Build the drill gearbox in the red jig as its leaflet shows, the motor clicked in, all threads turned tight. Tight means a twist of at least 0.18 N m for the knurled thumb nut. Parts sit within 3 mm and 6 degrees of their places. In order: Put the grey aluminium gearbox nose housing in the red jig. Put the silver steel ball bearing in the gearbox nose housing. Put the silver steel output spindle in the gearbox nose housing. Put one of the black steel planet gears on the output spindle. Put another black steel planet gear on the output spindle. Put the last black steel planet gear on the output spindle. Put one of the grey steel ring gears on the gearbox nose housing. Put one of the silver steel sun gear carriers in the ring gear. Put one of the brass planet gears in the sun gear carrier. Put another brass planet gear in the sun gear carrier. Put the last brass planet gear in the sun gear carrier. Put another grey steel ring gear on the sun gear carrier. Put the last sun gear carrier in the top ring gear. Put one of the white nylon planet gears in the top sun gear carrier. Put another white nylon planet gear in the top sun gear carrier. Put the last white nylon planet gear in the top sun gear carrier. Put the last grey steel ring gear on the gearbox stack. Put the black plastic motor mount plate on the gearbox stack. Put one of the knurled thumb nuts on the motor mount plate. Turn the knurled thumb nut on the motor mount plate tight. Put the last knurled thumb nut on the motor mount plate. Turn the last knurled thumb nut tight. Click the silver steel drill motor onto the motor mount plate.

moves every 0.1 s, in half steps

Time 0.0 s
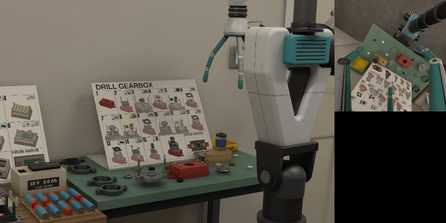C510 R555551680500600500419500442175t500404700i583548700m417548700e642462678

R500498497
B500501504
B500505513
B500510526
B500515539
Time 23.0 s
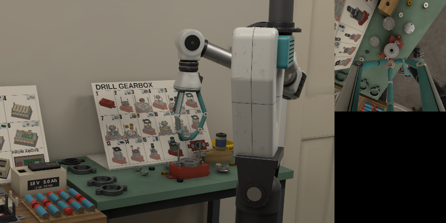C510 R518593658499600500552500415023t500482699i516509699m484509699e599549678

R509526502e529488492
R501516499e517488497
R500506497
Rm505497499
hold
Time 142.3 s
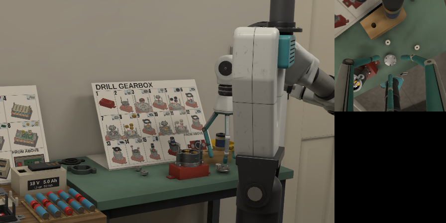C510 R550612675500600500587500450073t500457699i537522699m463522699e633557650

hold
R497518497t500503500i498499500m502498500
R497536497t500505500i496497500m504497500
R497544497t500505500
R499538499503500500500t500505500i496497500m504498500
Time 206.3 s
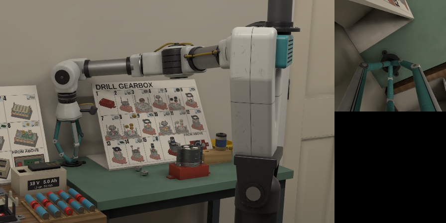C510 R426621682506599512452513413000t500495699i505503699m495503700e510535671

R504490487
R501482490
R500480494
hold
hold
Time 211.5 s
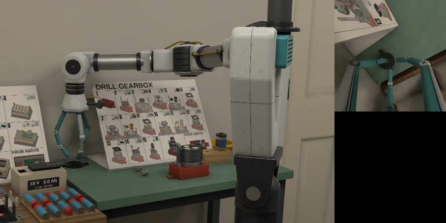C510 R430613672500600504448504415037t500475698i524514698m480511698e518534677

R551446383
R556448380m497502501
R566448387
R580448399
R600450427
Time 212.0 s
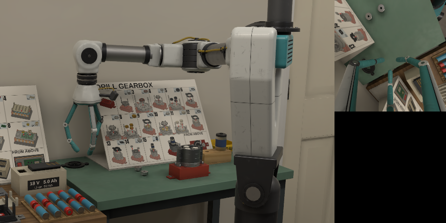C510 R444602649499600505448504415041t500473699i524513700m477513699e525531680

R617454456499498499500
R628460491
R631464515
R633468530
R632470535500498497500
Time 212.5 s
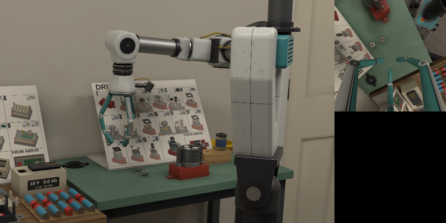C510 R471594649499600504449503414041t500473699i524513700m477513699e546527688

R632470537
R632470537
R632470537499498499500
R630470536
R629472535500498497500
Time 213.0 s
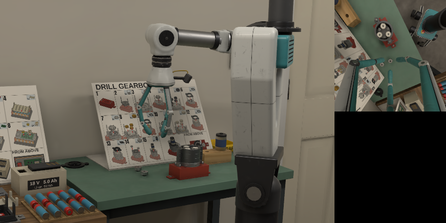C510 R499588658499600504450503413041t500473699i524513700m477513699e578520689

R622476533500498497500e652464466
R599484529e626476464
R570494519e592484468
R539504508
R517510502
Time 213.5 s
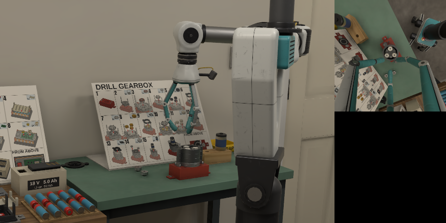C510 R516587663500600504451503413041t500473699i524513700m477513699e601515683

hold
R501502499
hold
R500498497
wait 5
R507500498501492501500
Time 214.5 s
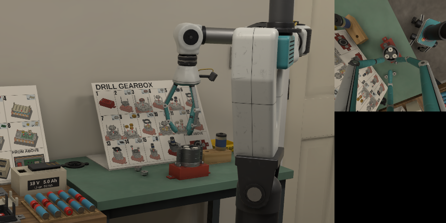C510 R516588663500600504451504413041t500473699i524513700m477513699e602515683

R514502499501484501500
R523506499500474500500
R525508499500470500500
R523514499500474500500
R517516499500482500500
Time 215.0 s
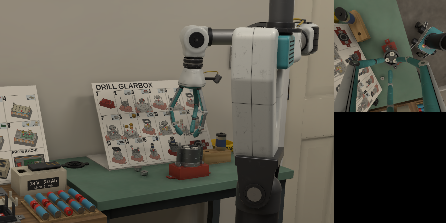C510 R520590664499600504467504406041t500473699i524513700m477513699e607514680

R510516498500490500500
R504514498
R500510497500498500500
R500508497
R500508497
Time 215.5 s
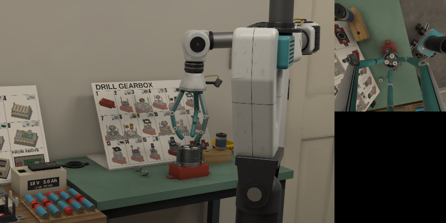C510 R521593664499600504470504405041t500473699i524513700m477513699e608513680

R500508497
hold
hold
R503498497
hold
hold
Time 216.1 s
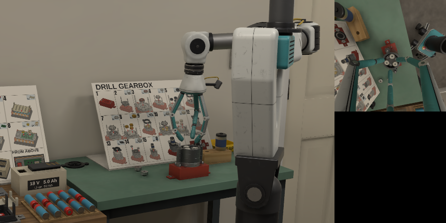C510 R521594664499600504470504405041t500473699i524513700m477513699e608513680

hold
R500504497
R500510497
R500516497
R500516497
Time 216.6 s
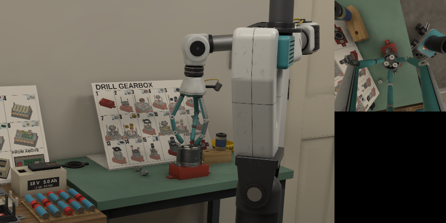C510 R521596664499600504470503405041t500473699i524513700m477513699e608513680

hold
hold
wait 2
R501496496t500494500i505503500m495503500
R501494496t500490500i508505500m492505500
hold
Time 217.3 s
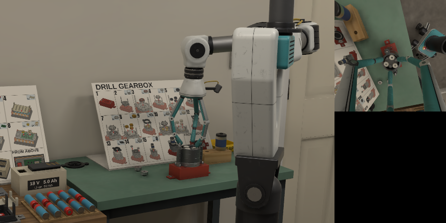C510 R521597664499600504470504405051t500468699i528516700m472516700e608513680

hold
R501494499
R497490497
R486478495500502500500
R467468489
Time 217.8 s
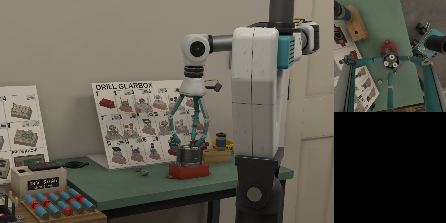C510 R521596664499600504470503405060t500463699i531518700m469518700e607513680

R433474481500506500500
R401488474500510500500
R380500468497512500500
R373508467497514500500
R371510465499514501500e358532524
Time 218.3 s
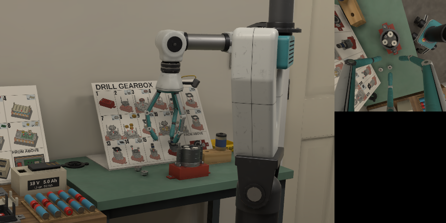C510 R501594659500600503464502407060t500463699i531518700m469518700e583520688

R373510467499514501500
R373508467500512500500
R373510467500512500500
R371510465499514501500
R371510465499514501500
